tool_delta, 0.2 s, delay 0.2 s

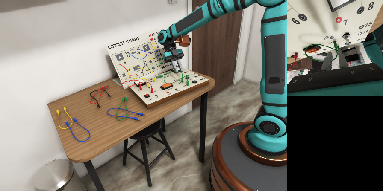R 141 442 942, 20 71 -68, 96 -1 28, 20. Base. Camera 1298, -8 52 85, 99 15 0

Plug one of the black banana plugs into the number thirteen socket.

R450467410500546500500 B500500500
